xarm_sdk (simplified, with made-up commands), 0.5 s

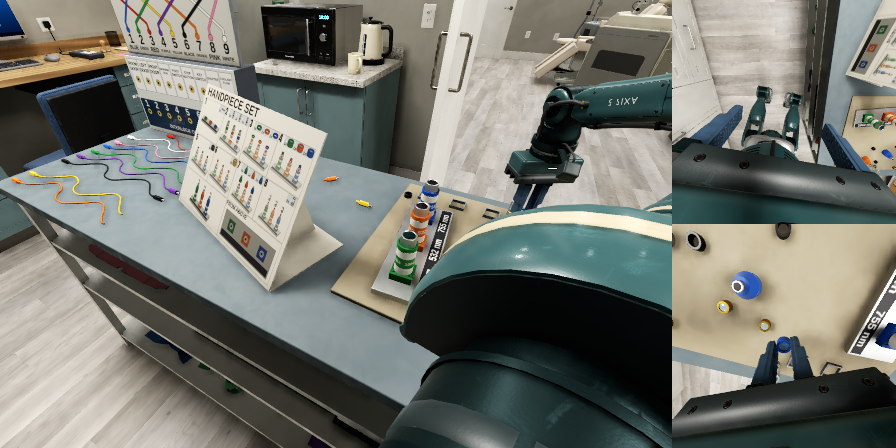R 163 -710 85, 0 -1 -100, 71 71 0, 19. L 352 7 401, 0 0 -100, 0 -100 0, 110. Base. Head -47 38. Camera 88 -63 455, 54 -58 -62, -73 -68 0
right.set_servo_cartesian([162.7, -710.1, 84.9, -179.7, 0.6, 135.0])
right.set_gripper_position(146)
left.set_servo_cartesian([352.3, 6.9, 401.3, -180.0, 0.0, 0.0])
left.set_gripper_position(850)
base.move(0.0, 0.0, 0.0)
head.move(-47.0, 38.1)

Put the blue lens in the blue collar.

right.set_servo_cartesian([257.4, -653.7, 133.1, -179.8, 0.3, 151.7])
right.set_gripper_position(100)
left.set_servo_cartesian([352.5, 7.1, 401.2, -180.0, 0.0, 0.0])
base.move(0.0, -0.2, 0.0)
